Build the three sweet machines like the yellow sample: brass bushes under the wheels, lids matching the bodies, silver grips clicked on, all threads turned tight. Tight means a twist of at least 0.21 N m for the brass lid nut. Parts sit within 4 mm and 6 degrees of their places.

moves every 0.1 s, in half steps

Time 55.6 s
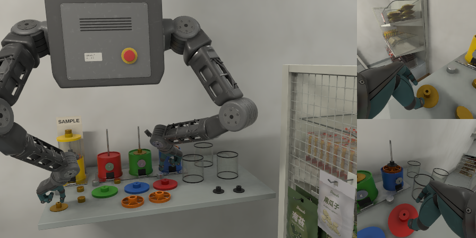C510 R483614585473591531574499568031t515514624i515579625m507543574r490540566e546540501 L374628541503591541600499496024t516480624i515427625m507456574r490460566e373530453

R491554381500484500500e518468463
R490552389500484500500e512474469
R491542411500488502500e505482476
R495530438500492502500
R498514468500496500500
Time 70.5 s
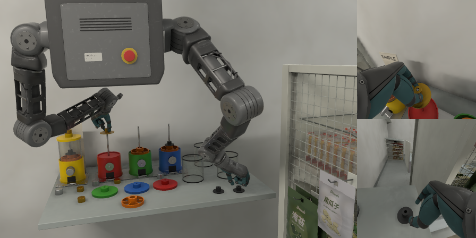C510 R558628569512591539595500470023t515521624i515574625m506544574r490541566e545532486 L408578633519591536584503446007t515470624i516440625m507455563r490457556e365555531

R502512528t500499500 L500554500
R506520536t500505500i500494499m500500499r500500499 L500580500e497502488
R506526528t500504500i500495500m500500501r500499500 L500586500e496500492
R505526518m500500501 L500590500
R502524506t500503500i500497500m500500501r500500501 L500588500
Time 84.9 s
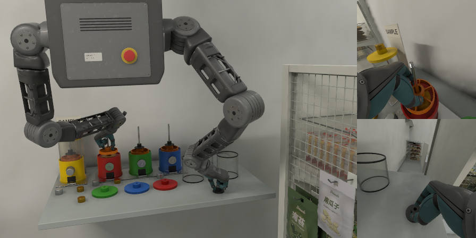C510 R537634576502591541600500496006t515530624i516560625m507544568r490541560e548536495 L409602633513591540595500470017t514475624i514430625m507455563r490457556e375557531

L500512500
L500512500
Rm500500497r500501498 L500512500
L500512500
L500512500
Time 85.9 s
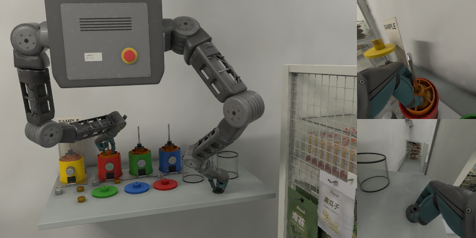C510 R537634576502591541600500496006t515530624i516560625m507544563r490542556e548536495 L409606633513591540595500470017t514475624i514430625m507455563r490457556e375557531

R500472500 Lt501490498i502510498
R492442504500498500500 Lt499500500i500501500
R465424516500486500500 Lt500502500i500498500
R432426530500472500500e520488507 L498498498t500504500i500496500
R406434543500460498500e517500521 L496480492500500502500t500508500i500492500m500501503r500501502
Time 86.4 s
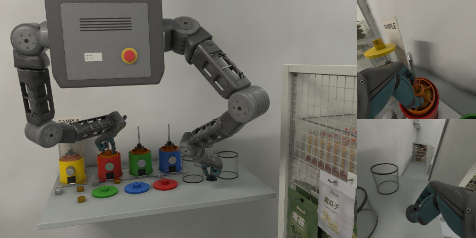C510 R528620580497591540600500508006t515530624i516560625m507544563r490542556e552532494 L409606633513591540595500470022t514478624i515427625m507456563r490457556e375557531

R393442550500456498500e508512531 L493458480t500503500i500498500m500501505r500502504e472498492
R387446552500454500500e502518534 L489446449t500507500i500494500m500500506r500501505e457500472
R387446552500452502500e500520538 L482454421498500500500m500500506r500501506e455502447
R389446550500452502500e496524542 L494496399494500500500m499500506r500501506e470504430
R389446550502452500500e491528548 L508538396490500501500e484502431
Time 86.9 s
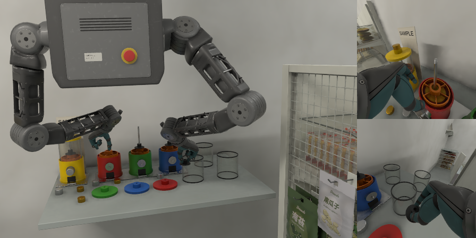C510 R500606593481591536588500547006t515530624i516560625m507544563r490542556e552537503 L406599616512592537595500470033t514486624i515420625m506457572r490460564e367557521

R387444552502454500500e485532553 L516564397490500503500e494500436
R389444552500454500500e481534559 L516568399490500503500m500500501r500500501e495498438
R389444552500454502500e477534563 L516570399490500501500e497496440
R387446554500452502500e470534568 L513570401490500501500t501500500e499494444
R387446554500452502500e464534574 L513566403490500503500e499494450
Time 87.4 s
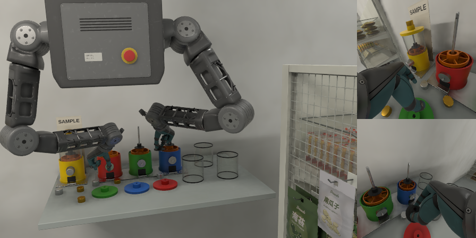C510 R471592606469591526562499578006t515530624i516560625m507544563r490542556e546546518 L410616590510595529595500470034t515487624i515420625m506457574r490460566e365556506

R387446554500452500500e460532580 L513560409490500503500e502494458
R387444554502454500500e453528586 L512548429492500502500
R387444554502454502500e449522591 L509534450494500500500
R387446554500454502500 L501518476
R387444554500452500500
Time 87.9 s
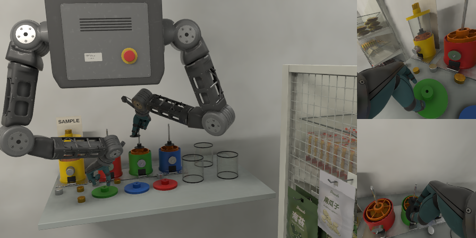C510 R442578619461591511526499597006t515530624i516560625m507544563r490542556e534552540 L412625576508597525595499470034t515487624i515420625m506457574r490460566e366555498

R387444554500452500500
R387448554500454500500
R389464554500454502500e433482596
R391482550500456502500e435476589
R414500541500466502500
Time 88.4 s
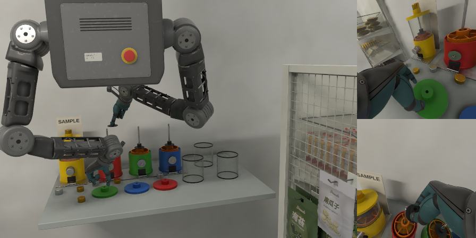C510 R414568632460592495486499599006t515530624i516560625m507544563r490542556e517550565 L412625576508597525595499470034t515487624i515420625m506457574r490460566e366555498

R438510529500476500500
R469512514500488500500
hold
hold
R502502500
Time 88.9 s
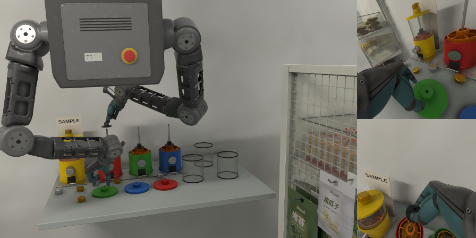C510 R408570634461592492478499598006t515530624i516560625m507544563r490542556e512548570 L412625576508597524595499470034t515487624i515420625m506457574r490460566e366555498

L500500500
R500502500
R500504498
R500506498
R500508500
R500510500
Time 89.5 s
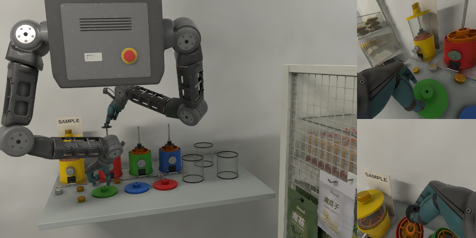C510 R408571634461592492478499598006t515530624i516560625m507544563r490542556e512548570 L412625576508597524595499470034t515487624i515420625m506457574r490460566e366555498

R500512500
R500512500
R500512500
R500512500
R500512500
